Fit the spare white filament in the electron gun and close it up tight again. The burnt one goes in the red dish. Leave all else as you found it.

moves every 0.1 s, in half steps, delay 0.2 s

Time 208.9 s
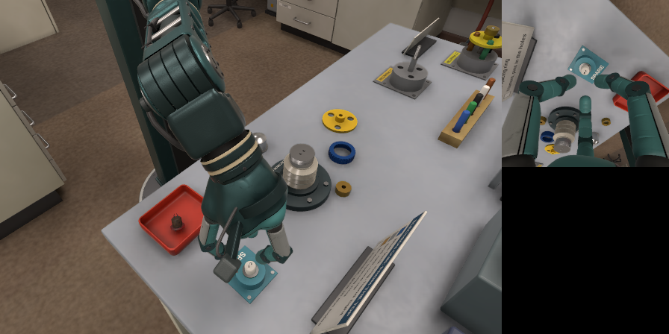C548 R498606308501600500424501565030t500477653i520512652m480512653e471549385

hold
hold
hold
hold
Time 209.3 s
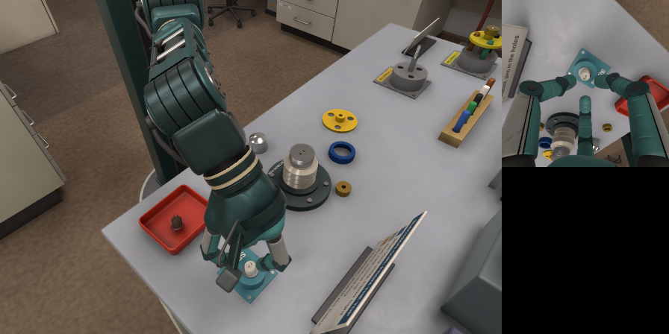C548 R498609308501600500424501565030t500477653i520512652m480512653e471554385

hold
R501520503
R501536503499500502500
R500542504
R502538501
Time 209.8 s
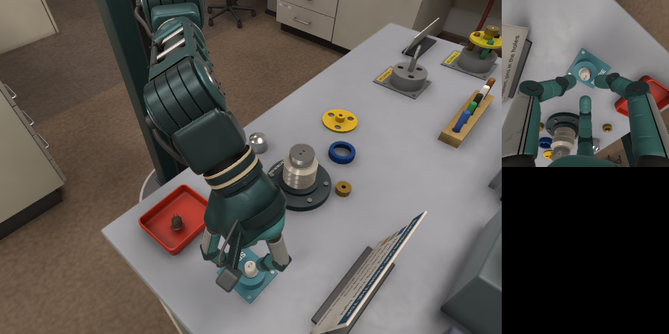C548 R498612309501600500424500565030t500477653i520512652m480512653e471554385

R502536501
R500530500500500500500
R500520500
hold
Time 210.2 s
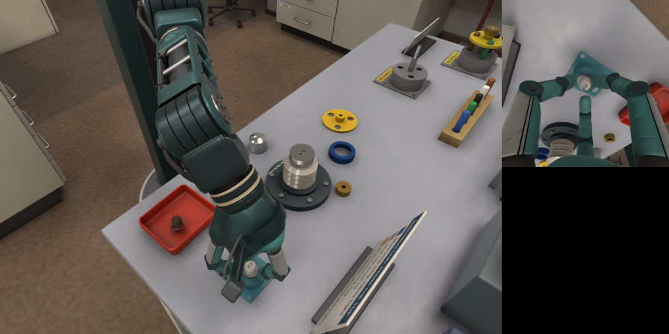C548 R498619309500600500424500565030t500477653i520512652m480512653e472554385

hold
hold
hold
hold
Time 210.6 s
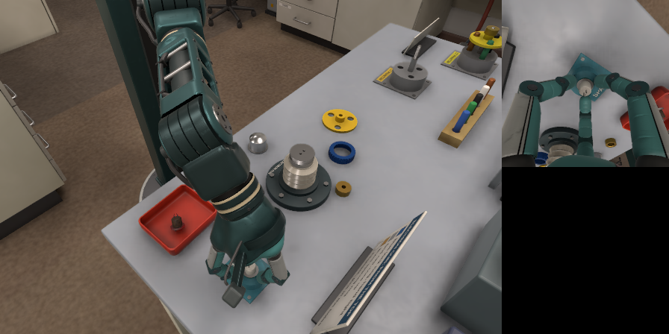C548 R498621309500600500424500565030t500477653i520512652m480512653e472553384

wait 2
R500498500t500505500i496498500m505497500
R500496500
Rt500505500i496498500m505497500
Rt500505500i496498500m505497500
Rt500505500i496498500m505497500
Rt500505500i496498500m505497500
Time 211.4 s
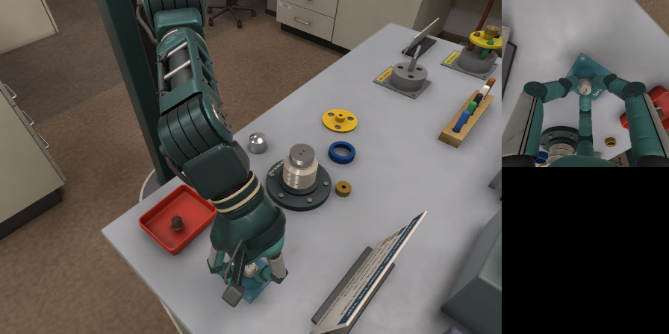C548 R498621309500600500424500565021t500481653i517510652m484509653e472553384

Rt500500499i496498500m501499499
Rt500504498i496498498m506496497
Rt500513494i486492492m516491490
R500500500t500517492i482489488m521488487
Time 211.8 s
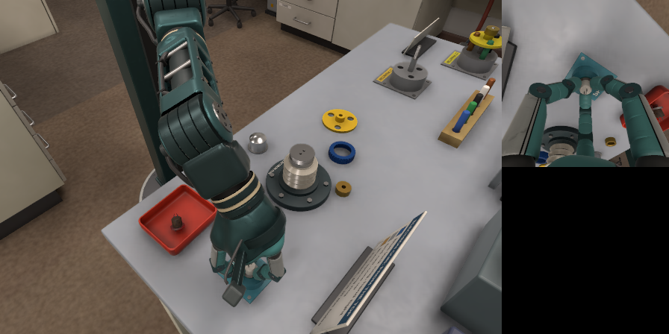C548 R498621309500600500424500565015t500484653i514508653m487508654e472553384

R500494500
R500488500
R500484500
R500484500
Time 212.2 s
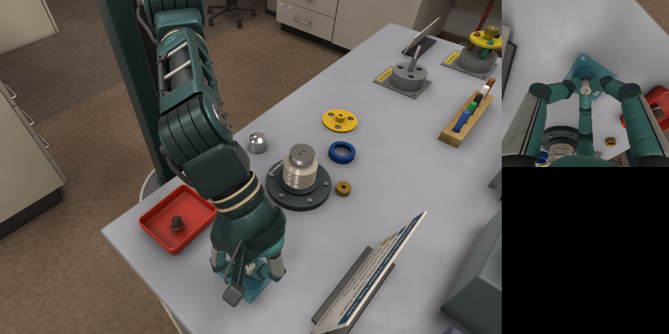C548 R498620309500600500424500565012t500486652i513507652m488507653e472554385

R500490500
hold
hold
hold
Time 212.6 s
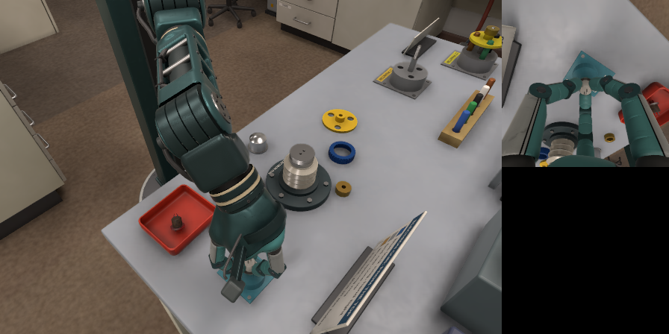C548 R498618309500600500424500565012t500486652i513507652m488507653e472554385

R500496500
R500486500e500484500
R500472500e500468500
R500458500e500456500
R499448502e500456500
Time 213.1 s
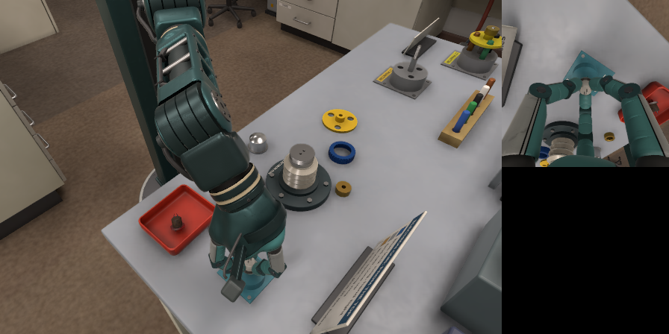C548 R498616309500600500424500565012t500486652i513507652m488507653e472553385

R499444502e500456500
R500448500e500456500
R500454500e500456500
R500458500e500456500
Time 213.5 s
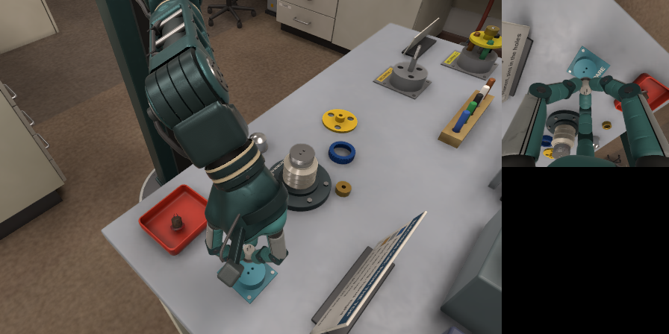C548 R498605309500600500424500565012t500486652i513507652m488507653e472542385

R500456500e500456500
R500458500e500456500
R500458500e500456500
R500456500e500456500
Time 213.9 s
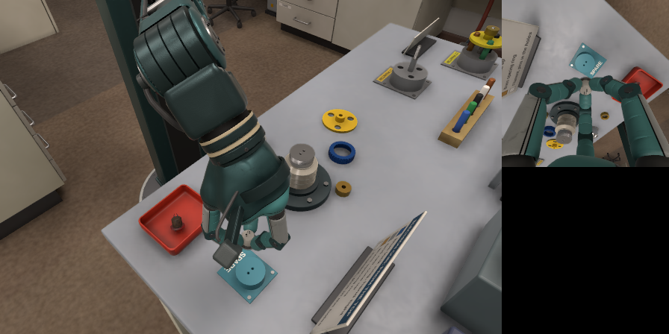C548 R498597309500600500424500565012t500486652i513507652m488507653e472535385

R500456500e500456500
R500464500e500456500
R502478501e501462498
hold
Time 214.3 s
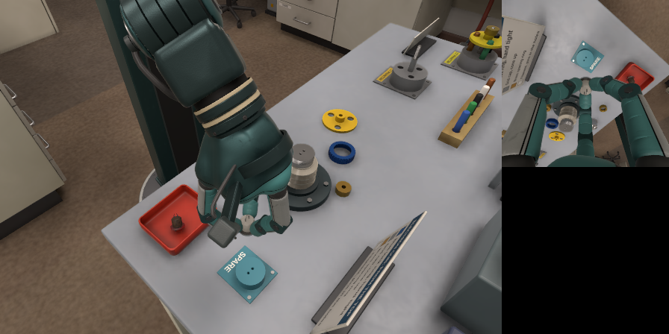C548 R498587309500600500424500565012t500486652i513507652m488507653e472524385

hold
R500500500
hold
hold
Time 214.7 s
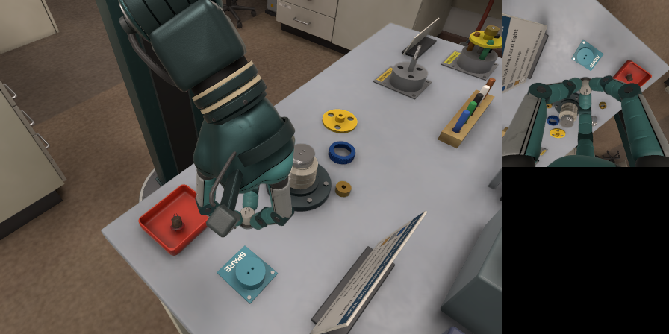C548 R498585309500600500424500565012t500486652i513507652m488507653e472521385

R508502518
R519504538
R533508566t500516492i481489488m520488487
R543506585t500515492i482490489m519488488
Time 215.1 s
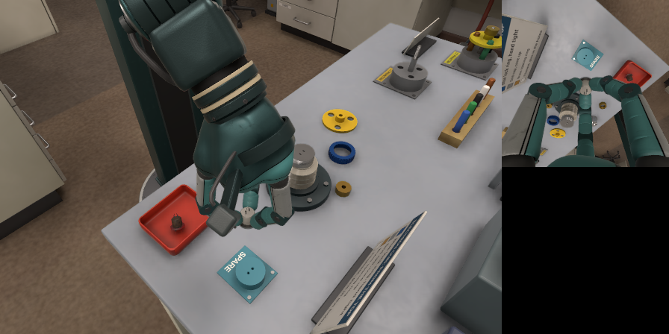C548 R499585311500600500424500565012t500486652i513507652m488507653e472526388

R548510598t500516492i481489488m520488487
R552510599t500518490i479488485m523486484
R552510599t500520489i476486483m525485482
R551510597502502501500t500521488i475486482m526484481
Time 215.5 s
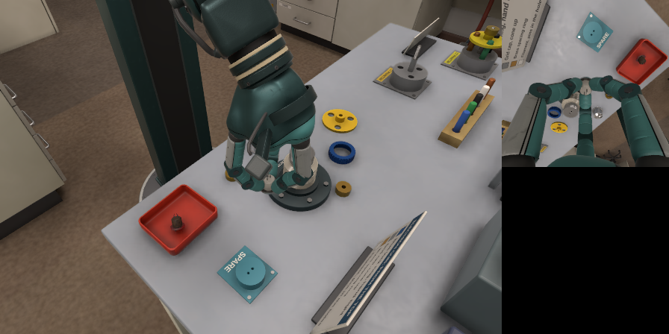C548 R507587326500600499424500565012t500486652i513507652m488507653e474538400

R546510593m526484481
R543510585t500518490i478487485m523486484
R532516563t500515492i483490489m519488488
R521524539m519488488
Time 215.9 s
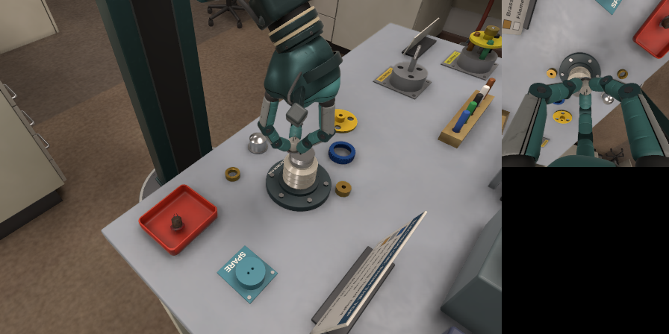C548 R517589346499600500424500565011t500486652i512507651m488507653e477548415

R508532516m519488488
R502536505m519488488
R500536500501500498500
R502532501
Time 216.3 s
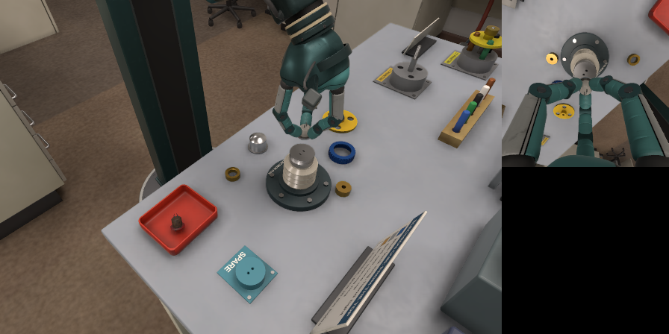C548 R522595355499600500424499565011t500486652i513507652m488507653e477552423

R500520500
hold
hold
R500498500
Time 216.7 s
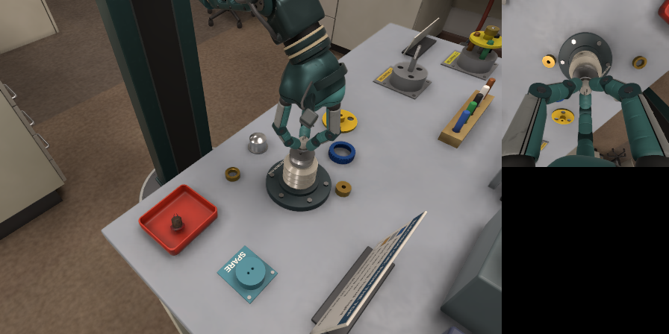C548 R522600356500600500424500565011t500486652i513507652m488507653e476553423

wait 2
R500502500
R500506500
R500510500
R500512500
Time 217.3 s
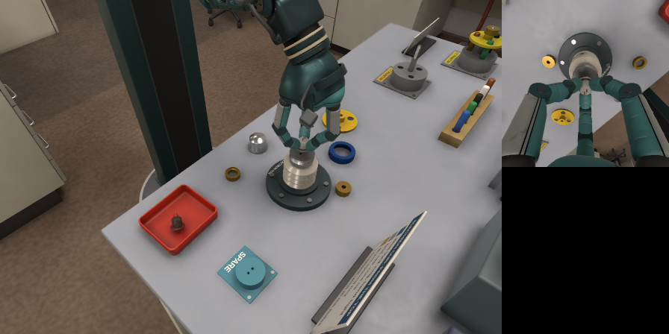C548 R522600355500600500424500565011t500486652i513507652m488507653e476553423

R500512500
R500510500
R502514501t500517491i480488487m522487485
R502518501t500519490i477487485m524485483
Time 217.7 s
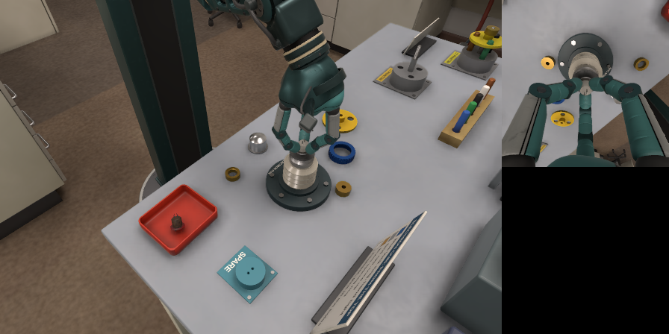C548 R522602355500600500424500565011t500486652i513507651m488507653e476553423

R502522501t500520489i475486483m526484481
R500526500m526484481
R500526500t500520488m527484480
R503502497500500500500
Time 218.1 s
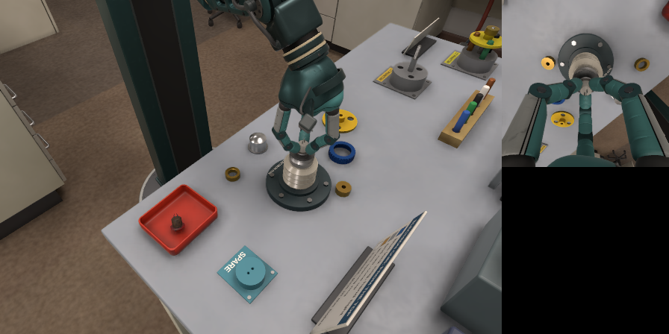C548 R522602355501600499424501565011t500487652i512507651m488507653e476553423

R503502499502500501500
hold
hold
R501502498
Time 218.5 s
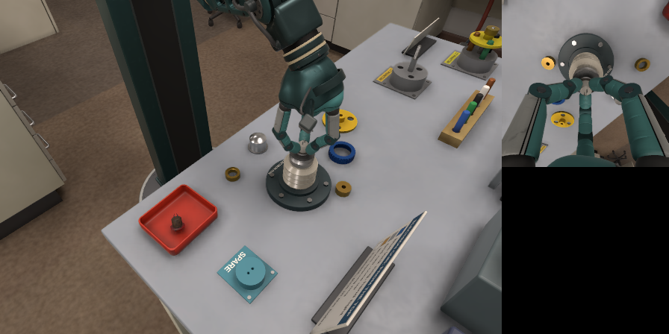C548 R522602355501600500424501565011t500487652i512507651m488507653e476553424

hold
R500504500t500523486i473484480m530483477
R500506500499500502500t500529481i466480471m536479468
R500510500t500530480i465480470m537479466
